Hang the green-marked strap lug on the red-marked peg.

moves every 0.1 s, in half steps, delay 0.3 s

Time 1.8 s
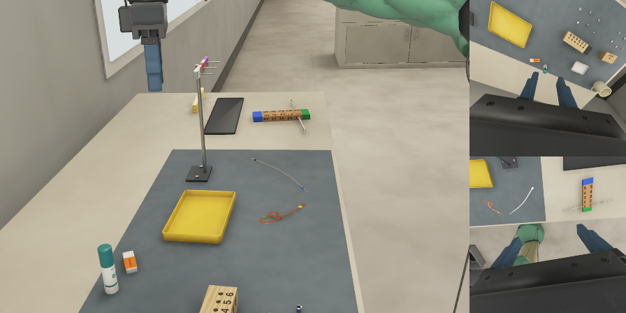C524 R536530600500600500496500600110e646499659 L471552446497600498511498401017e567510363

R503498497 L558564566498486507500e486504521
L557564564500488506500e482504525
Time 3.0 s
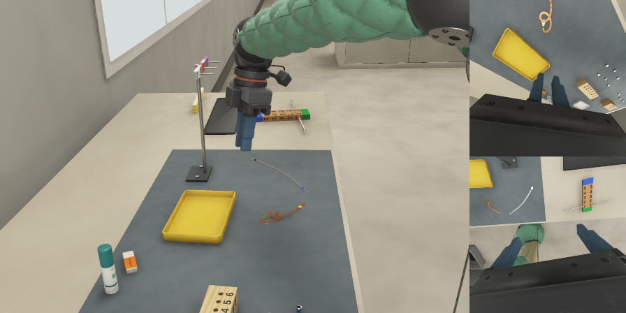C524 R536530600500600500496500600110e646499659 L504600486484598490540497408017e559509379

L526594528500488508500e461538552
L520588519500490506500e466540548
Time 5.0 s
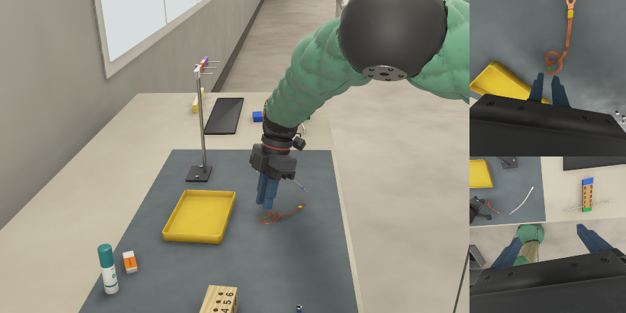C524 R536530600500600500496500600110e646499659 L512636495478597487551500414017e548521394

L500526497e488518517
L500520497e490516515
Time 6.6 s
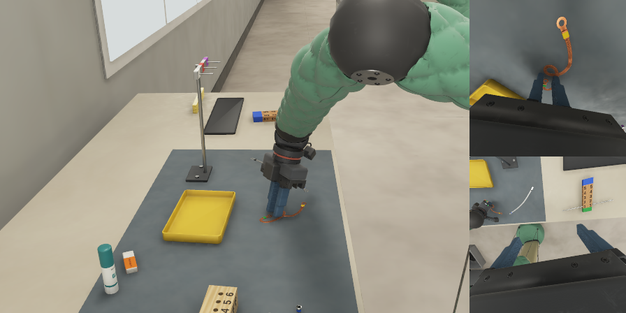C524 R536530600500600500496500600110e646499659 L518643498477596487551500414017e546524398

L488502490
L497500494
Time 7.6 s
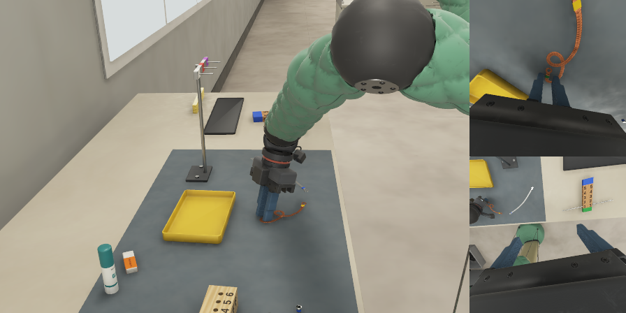C524 R536530600500600500496500600110e646499659 L512644495477596487551500414017e546526395

hold
hold
hold
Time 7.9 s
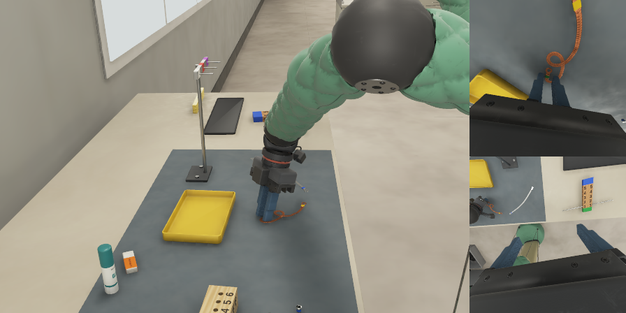C524 R536530600500600500496500600110e646499659 L512644495477596487551500414017e546526396

hold
hold
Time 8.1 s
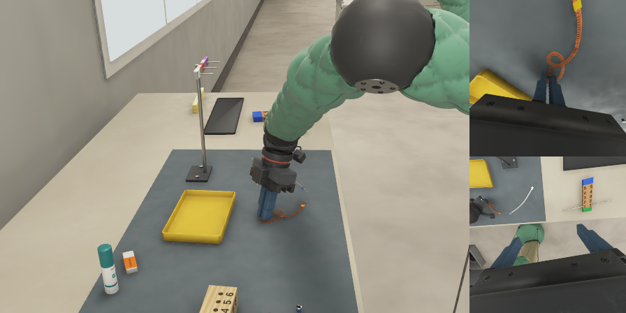C524 R536530600500600500496500600110e646499659 L512644495477596487551500414006e546526396

L502486496e500496508
L502470496
L501450499
L503442500
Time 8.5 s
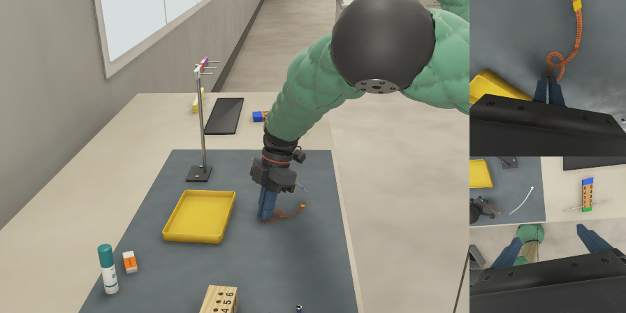C524 R536530600500600500496500600110e646499659 L512644495477596487551500414006e546525396

L503460500
L503486497
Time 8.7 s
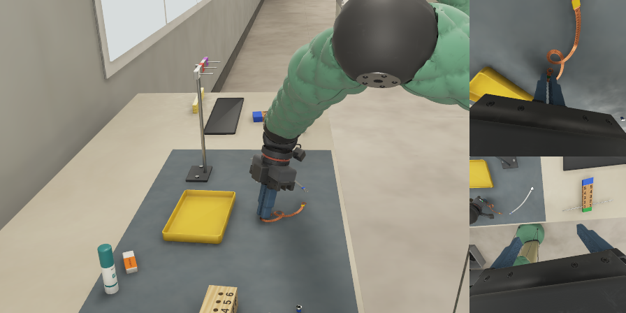C524 R536530600500600500496500600110e646499659 L512641495477597487551500414006e547522395

hold
hold
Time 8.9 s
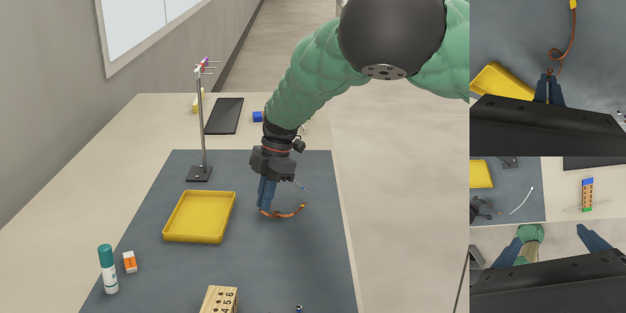C524 R536530600500600500496500600110e646499659 L512634495477596487551500414006e549520394

L501496499
hold
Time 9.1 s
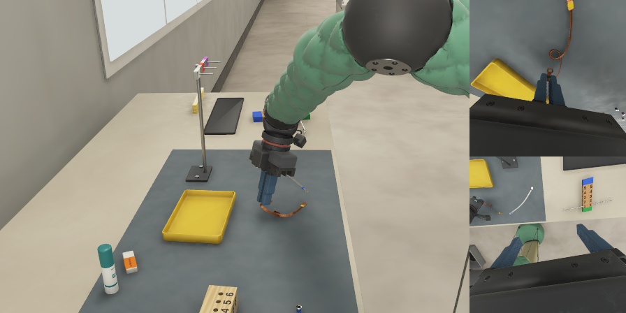C524 R537530600500600500496500600110e646499659 L512634495477596487551500414006e549520394

hold
L503496500
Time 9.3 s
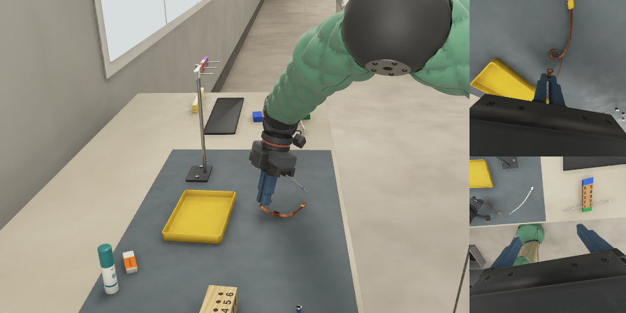C524 R536530600500600500496500600110e646499659 L512634495477597487551500414006e549520394

hold
hold
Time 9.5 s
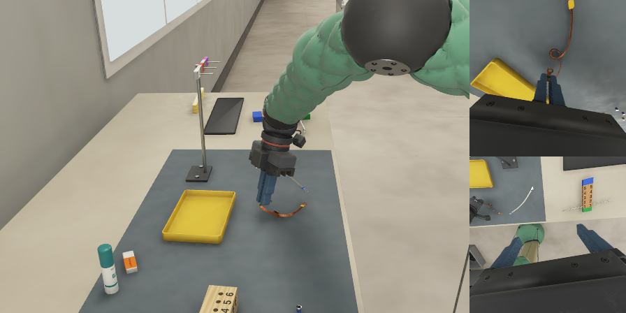C524 R536530600500600500496500600110e646499659 L512634495477596487551500414006e549520394

hold
L501480499504488510500
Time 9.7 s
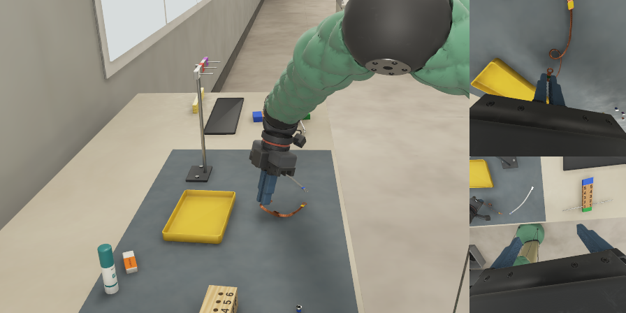C524 R536530600500600500496500600110e646499659 L512634495477596487551500414006e549520394

L500462500509472519500
L497440506517458528500
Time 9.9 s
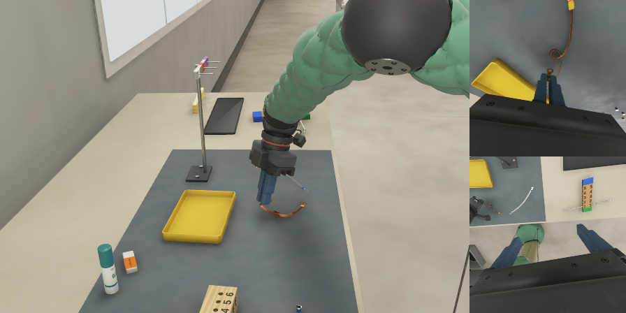C524 R536530600500600500496500600110e646499659 L512634495477596487551500414006e549520394

L495430513524450535500e521456508
L493418522531442542500
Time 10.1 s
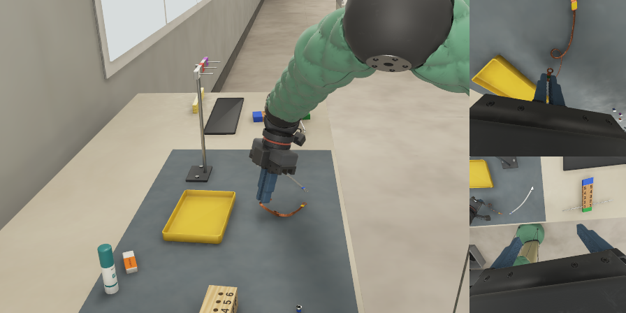C524 R536530600500600500496500600110e646499659 L512630495472595487559506419006e550516394

L493416531538438544500
L491418541544440544500
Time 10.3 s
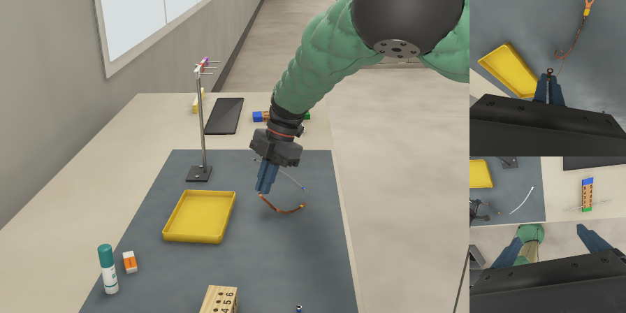C524 R536530600500600500496500600110e646499659 L511623497463592490570520432006e553511393

L491422549548444543500
L491426558554446543500
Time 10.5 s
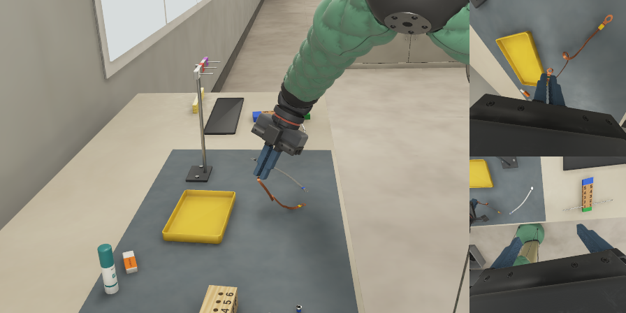C524 R537530600500600500496500600110e646499659 L510614500450586492579541454006e556506395

L492432562556448540500e486504543
L490438566561452539500e480516549
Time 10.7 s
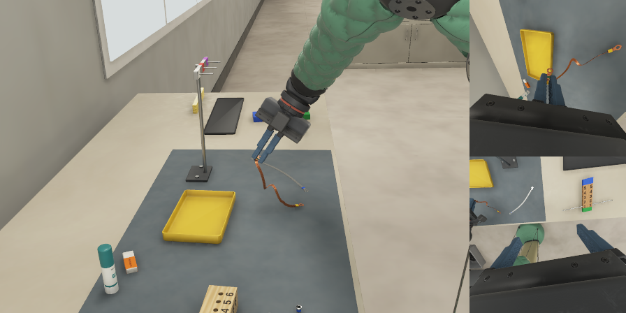C524 R536530600500600500496500600110e646499659 L509606505439579495578559479006e556504397

L490442572564458539500e473528553
L487446575568462538500e467542553
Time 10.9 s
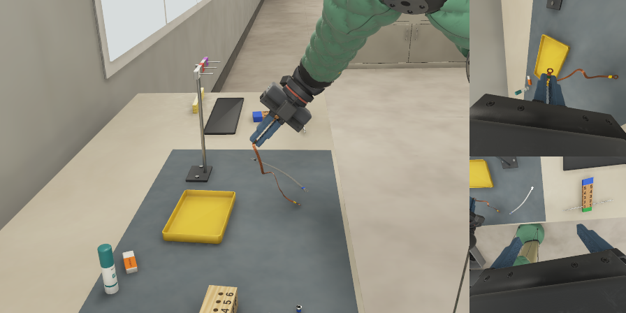C524 R536530600500600500496500600110e646499659 L508599512429570497570571507006e556504401

L486450576569466537500e462550557
L483456576572470537500e460562556
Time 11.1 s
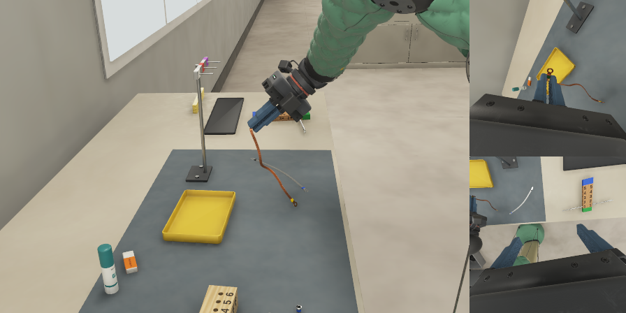C524 R536530600500600500496500600110e646499659 L506593520420560500556575534006e553505406

L483456579576474535500e459570562
L479460577578480534500e460580559
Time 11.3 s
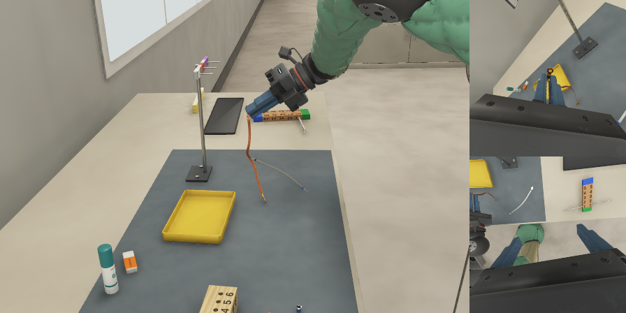C524 R536530600500600500496500600110e646499659 L505588528413549503541570559006e550510411

L474462575577484533500e462580557
L471466565571490530500e475556558
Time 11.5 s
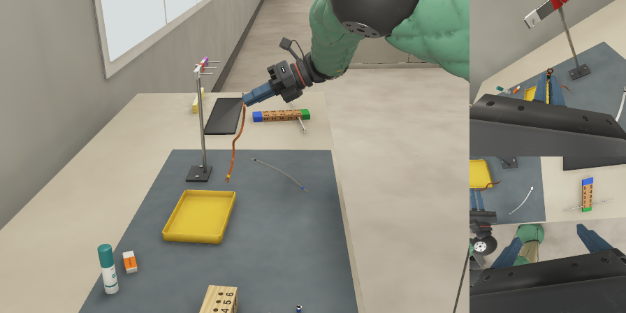C524 R536530600500600500496500600110e646499659 L503584537407536506526554580006e546516417

L468470551561494525500e498506562
L470476533543498517500e512472554
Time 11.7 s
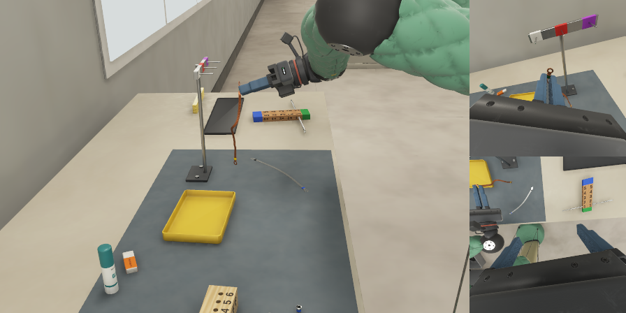C524 R536530600500600500496500600110e646499659 L500580545403524508516532593006e543523422

L477482519525500509500e514468542
L484486506e512474527
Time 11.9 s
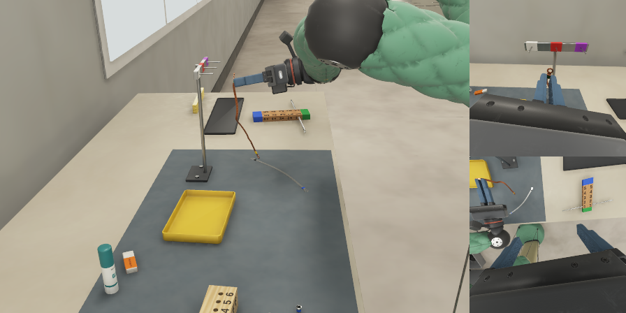C524 R536530600500600500496500600110e646499659 L496577551401512510511511599006e543524428

L489492500e509482522
L494498497500500500500e504494516
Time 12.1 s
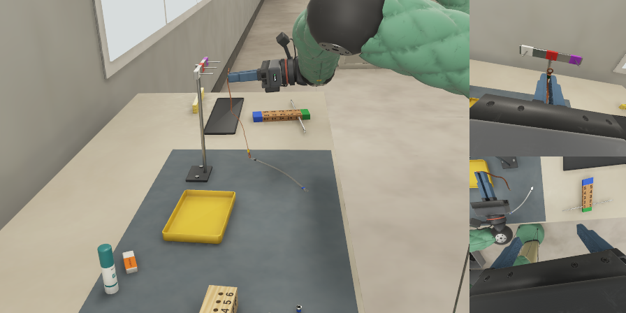C524 R536530600500600500496500600110e646499659 L494575554401507511511501599006e545519432

hold
L504498499
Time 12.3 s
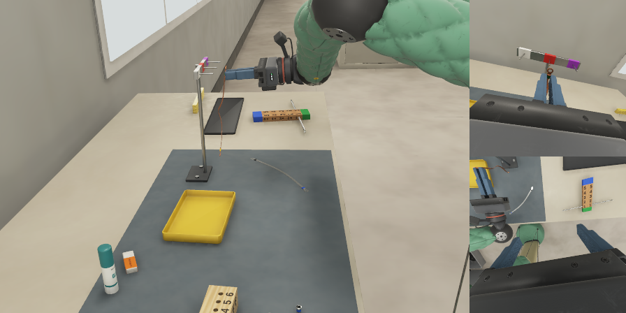C524 R537530600500600500496500600110e646499659 L492575554401507511511500599006e546516433

hold
hold
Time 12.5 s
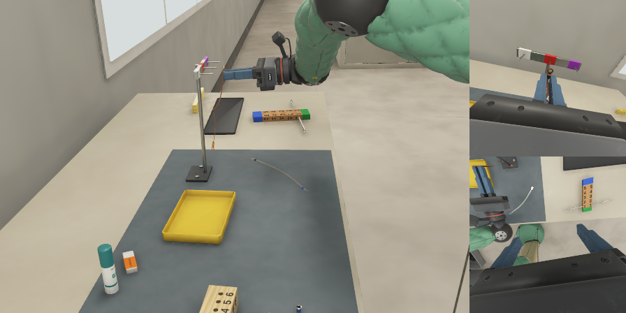C524 R536530600500600500496500600110e646499659 L492575554401507511511500599006e546516433

L503496497
hold
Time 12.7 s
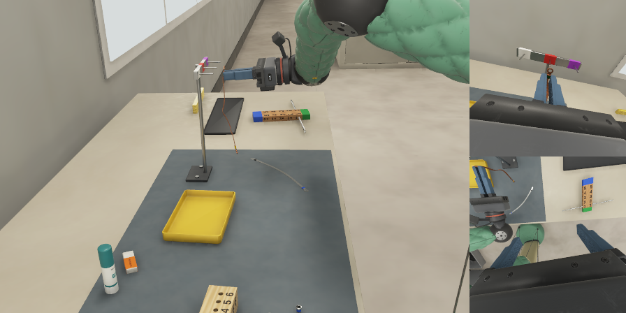C524 R536530600500600500496500600110e646499659 L492575554401507511511500599006e546516434

L502498496
hold
